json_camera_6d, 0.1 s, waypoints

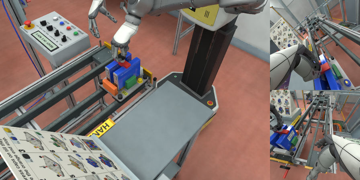R -145 -316 1082, 49 68 54, -74 65 -15, 104, tips 9 -10 133, 25 112 135, 7 113 135, -11 113 131. L -59 -151 921, 1 63 77, 62 -61 50, 25, tips 15 -28 134, 26 -67 135, 7 -70 135, -11 -47 60. Base. Camera 815, 0 -63 -78
{"right": {"position": [-0.145, -0.316, 1.082], "rotation": [0.456, 0.323, -0.829, -0.740, 0.655, -0.152], "gripper": 0.104, "thumb": [0.009, -0.010, 0.133], "index": [0.025, 0.112, 0.135], "middle": [0.007, 0.113, 0.135], "ring": [-0.011, 0.113, 0.131]}, "left": {"position": [-0.059, -0.151, 0.921], "rotation": [-0.788, -0.474, 0.394, 0.616, -0.612, 0.496], "gripper": 0.025, "thumb": [0.015, -0.028, 0.134], "index": [0.026, -0.067, 0.135], "middle": [0.007, -0.070, 0.135], "ring": [-0.011, -0.047, 0.060]}, "base": [0.000, 0.000, 0.000]}

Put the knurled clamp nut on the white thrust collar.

{"right": {"position": [-0.145, -0.315, 1.081], "rotation": [0.458, 0.325, -0.828, -0.744, 0.649, -0.156], "gripper": 0.104, "thumb": [0.009, -0.010, 0.133], "index": [0.025, 0.112, 0.135], "middle": [0.007, 0.113, 0.135], "ring": [-0.011, 0.113, 0.131]}, "left": {"position": [-0.058, -0.149, 0.920], "rotation": [-0.590, -0.628, 0.507, 0.808, -0.457, 0.372], "gripper": 0.011, "thumb": [0.014, -0.034, 0.133], "index": [0.025, -0.064, 0.134], "middle": [0.007, -0.068, 0.134], "ring": [-0.011, -0.047, 0.060]}, "base": [0.000, -0.001, 0.000]}
